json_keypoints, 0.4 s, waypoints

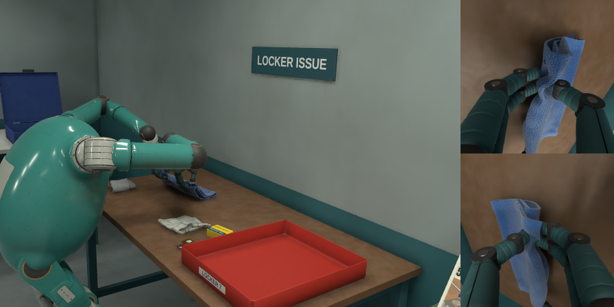R 546 19 874, 42 6 -91, -90 -10 -42, 1, tips 0 -15 145, 12 2 145, -12 4 147. L 515 215 873, 37 10 -92, 89 23 39, 5, tips 0 18 146, 12 -3 146, -12 -5 146. Base. Camera -396 -1654 1472, 55 80 -23, 83 -56 3
{"right": {"points": [496.3, 12.6, 983.0, 555.7, 20.4, 878.5, 536.9, 18.3, 869.8], "thumb": [0.0, -15.1, 145.0], "index": [11.5, 2.0, 145.5], "middle": [-11.5, 3.6, 146.5]}, "left": {"points": [470.7, 203.2, 983.7, 526.6, 217.7, 877.8, 504.4, 211.9, 868.2], "thumb": [0.0, 18.3, 145.8], "index": [11.5, -2.9, 146.5], "middle": [-11.5, -4.7, 146.1]}, "base": [0.0, 0.0, 0.000]}

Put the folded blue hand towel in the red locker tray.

{"right": {"points": [526.1, -46.3, 1099.5, 604.4, -42.0, 1008.1, 588.2, -43.1, 996.4], "thumb": [0.0, 16.3, 126.7], "index": [11.5, -19.7, 132.2], "middle": [-11.5, -21.4, 131.7]}, "left": {"points": [501.3, 148.2, 1101.4, 576.6, 156.3, 1007.7, 560.2, 153.9, 996.5], "thumb": [0.0, -15.6, 126.9], "index": [11.5, 20.9, 131.7], "middle": [-11.5, 19.0, 132.4]}}
